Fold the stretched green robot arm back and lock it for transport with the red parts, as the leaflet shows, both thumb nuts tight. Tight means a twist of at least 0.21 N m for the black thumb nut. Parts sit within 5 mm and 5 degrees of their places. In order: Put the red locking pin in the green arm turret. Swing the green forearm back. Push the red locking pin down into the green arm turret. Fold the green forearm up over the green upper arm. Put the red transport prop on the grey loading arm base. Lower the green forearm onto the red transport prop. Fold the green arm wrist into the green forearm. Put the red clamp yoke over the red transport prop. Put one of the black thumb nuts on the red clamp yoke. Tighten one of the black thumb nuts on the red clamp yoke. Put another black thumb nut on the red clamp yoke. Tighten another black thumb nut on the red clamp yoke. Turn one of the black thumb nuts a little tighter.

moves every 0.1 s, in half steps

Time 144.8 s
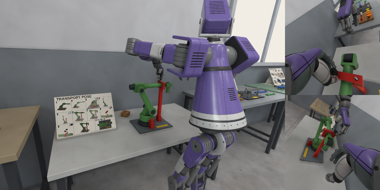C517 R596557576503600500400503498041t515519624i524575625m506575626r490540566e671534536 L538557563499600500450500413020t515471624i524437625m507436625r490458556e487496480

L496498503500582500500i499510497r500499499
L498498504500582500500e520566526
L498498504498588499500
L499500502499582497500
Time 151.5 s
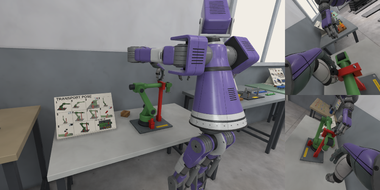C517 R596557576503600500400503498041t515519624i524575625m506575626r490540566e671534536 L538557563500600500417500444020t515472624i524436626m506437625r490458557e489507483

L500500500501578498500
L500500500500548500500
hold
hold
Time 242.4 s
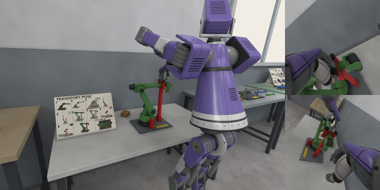C517 R596556576504600501400504498041t515519624i524575625m506575626r490540566e665542536 L546557548499600499559500419020t516470624i524435625m506435624r490459562e502480489

L498500499501616498500r500500497e425508429
L498500499501612498500i498509497
L501500498501596498500r500499497e466492453
L500500500499580497500
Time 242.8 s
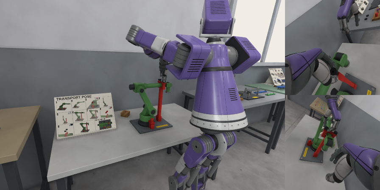C517 R596556576504600501400504498041t515519624i524575625m506575626r490540566e665542536 L546557547499600500478500402020t515471624i524436625m506436625r490459558e490481477

L500500500498570499500
L499500502498566499500r500499498
L499498502501564498500e479546493
L499498502501564498500e472582497
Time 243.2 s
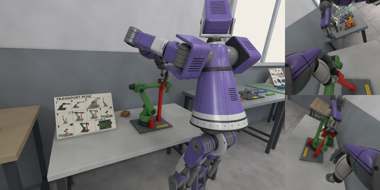C517 R596556576504600501400504498041t515519624i524575625m506575626r490540566e665542536 L546557548500600500437500422020t515471624i524436625m506436625r490457556e487483475

L497500501500566500500e479594505
L497500501500578500500
L500500500500582500500
L503498499501558498500t500484496i499508498r500499500
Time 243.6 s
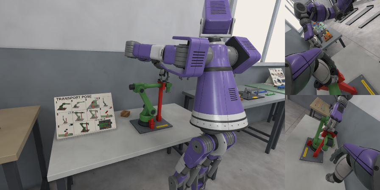C517 R596556576504600501400504498041t515519624i524575625m506575626r490540566e665542536 L546557548500600500406500465020t515471624i524436625m506436625r490457556e486500478

hold
hold
L500500500
Lt500488497i499506498m500505498
Lt500496499i500502499m500502499
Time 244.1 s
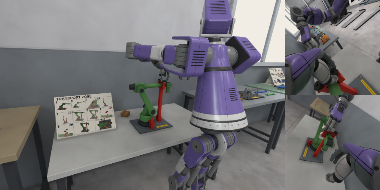C517 R596556576504600501400504498041t515519624i524575625m506575626r490540566e665542536 L546557548500600500405500469020t515471624i524436625m506436625r490457556e487502479

L500500500500496500500t500501500i500499500m500499500
L500500500500486500500t500501500i500499500m500499500
L498500499500472500500t500501500i500498500m500498500
L498500499500450500500t500502500i500497500m500498500e487466477
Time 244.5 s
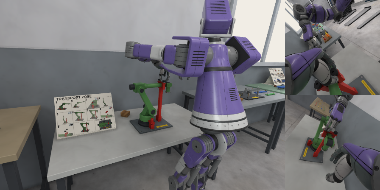C517 R596556576504600501400504498041t515519624i524575625m506575626r490540566e665542536 L546557548500600500407500463024t515473624i524435625m506435625r490457556e486501478

L500500500499430502500t500505500i500495500m500495500r500501502
L503498499500424500500t500504500r500501505e502424483
L501498498500428500500r500501505
L501500498500430500500r500501505e509458496
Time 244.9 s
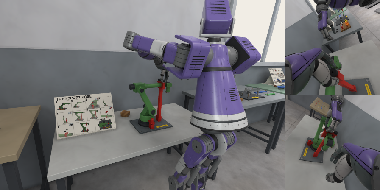C517 R596556576504600501400504498041t515519624i524575625m506575626r490540566e665542536 L546557548500600500434499425033t515477624i524430625m506430625r490458559e485487474

L501500498500426500500r500501505
L502500501501420498500r500501504
L502498501503418499500r500501503
L501498503502404501500r500501502
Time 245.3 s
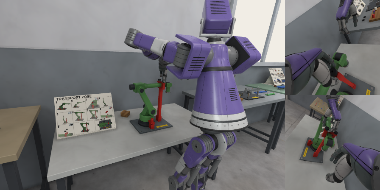C517 R596557576504600501400504498041t515519624i524575625m506575626r490540566e665542536 L546557547500600500489500401033t515478624i524429625m506429625r490459565e488485476

L501500503500392500500e553494562
L502500501500386500500
L502500501499382502500
L502500501499382502500e584508572
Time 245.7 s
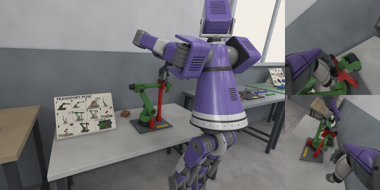C517 R596556576504600501400504498041t515519624i524575625m506575626r490540566e665542536 L546557548501600500563500422033t515478624i524429625m506429625r490460566e500485490

L502500501499384502500
L501500498497390501500e574520553
L501502498497396501500
L501502498497404501500e562510533
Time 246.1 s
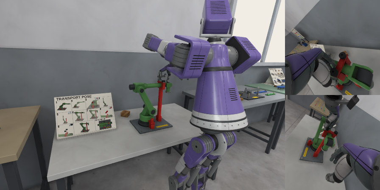C517 R596557576504600501400504498041t515519624i524575625m506575626r490540566e665542536 L546557548500600501600500491033t515478624i524429625m506429625r490460566e515489500

L503500499498418499500e556492523
L502498501500448500500
hold
hold
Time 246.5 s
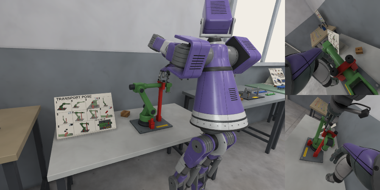C517 R596557576504600501400504498041t515519624i524575625m506575626r490540566e665542536 L546557548500600500595500530033t515478624i524429625m506429625r490460566e522488503

Lt500497500i500503500m500502500
L500500500500504500500t500495500i500505500m500505500
L500500500500514500500t500495500i500505500m500505500
L500500500500524500500t500495500i500506500m500505500
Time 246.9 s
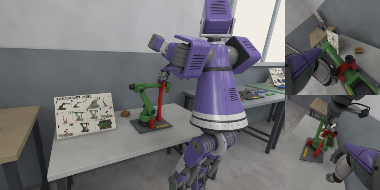C517 R596556576504600501400504498041t515519624i524575625m506575626r490540566e665542536 L546557548500600500596500528027t515474624i524433626m506432625r490460566e522488503

L501500498500544500500t500496500m500505500
L499500497500562500500t500497499i499502499m500501499e474476482
L500502500500582500500t501491497i499505498m500503498r500500498
L500502500500596500500t501485495i498508497m500505497r500500497
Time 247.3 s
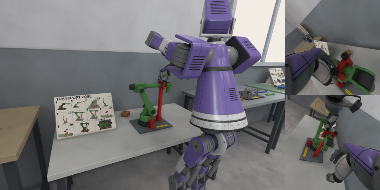C517 R596556576504600501400504498041t515519624i524575625m506575626r490540566e665542535 L546557548500600500599500485022t515472624i524434625m506436625r490460566e516484500

L500500500500606500500t501484495i499509497m500506497e435476457
L500500500500610500500i499510497m500506498r500500497
L500500500500616500500r500500497e420490437
L499498497498614499500
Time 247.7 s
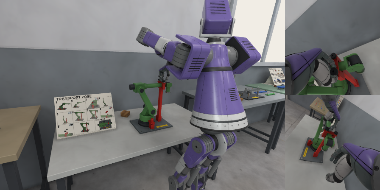C517 R596556576504600501400504498041t515519624i524575625m506575626r490540566e665542536 L546557548500600500559500419020t515471624i524435625m506436624r490460562e502481489

L499500497498614499500r500500497e426504427
L501500498499614497500
L501500498501598498500r500499497e463492451
L498500499499580497500
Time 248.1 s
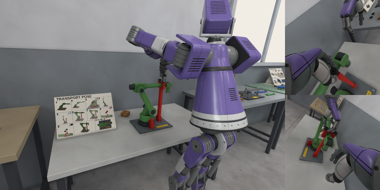C517 R596557576504600501400504498041t515519624i524575625m506575626r490540566e665542536 L546557548499600500485500401020t515470624i525435625m506436625r490459558e490481477

L500500500498568499500
L500500500498564499500t501486496r500499499
L499500502501564498500e480544494
L499500502501564498500e474580498
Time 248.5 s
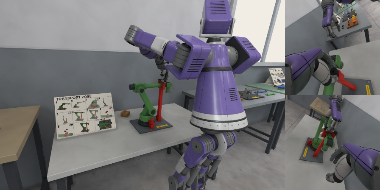C517 R596556576504600501400504498041t515519624i524575625m506575626r490540566e665542536 L546557548500600500441499419020t515471624i525435625m506436624r490458557e487483475

L498500499500566500500r499499499e479594505
L498500499500576500500
L500500500500582500500
L502498501501558498500
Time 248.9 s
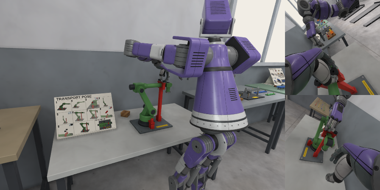C517 R596556576504600501400504498041t515519624i524575625m506575626r490540566e665542536 L545557548500600500409500460020t515471624i525435625m506436624r489457556e486500478

L503498499501524498500
hold
hold
L500500500499498502500t501489497i498507498m500504498
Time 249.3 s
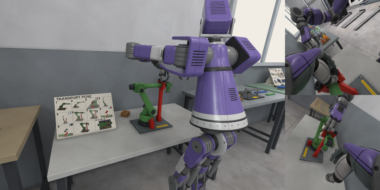C517 R596556576504600501400504498041t515519624i524575625m506575626r490540566e665542536 L546557548501600500405501470020t515471624i525435625m506436625r489457556e486502479

L500500500499494502500t500496499i499502499m500502499
L500498500499486502500t500501500i500499500m500499500
L500498500500474500500t500501500m500499500
L500500500500450500500t500502500i500498500m500498500e486466475
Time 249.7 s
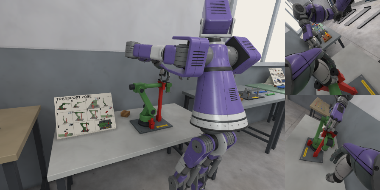C517 R596556576504600501400504498041t515519624i524575625m506575626r490540566e665542536 L546557548500600500408500460024t514473624i524434625m506435625r489457556e486501478

L498500499500430500500t501502500i500498500m500498500
L501500498502424501500t501503500i500496500m500497500e500424479
L501500498500428500500m500497500r500500501
L502498496500430500500t500502500m500497500r500501505e512456499
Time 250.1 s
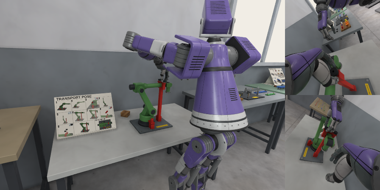C517 R596557576504600501400504498041t515519624i524575625m506575626r490540566e665542536 L546557548499600500439499421030t515476624i524430625m506432625r489457556e485487474

L501500498500428500500
L502500501501420498500i499500500r500501505
L501498503501416498500r501501505
L501498503500406500500m500499500
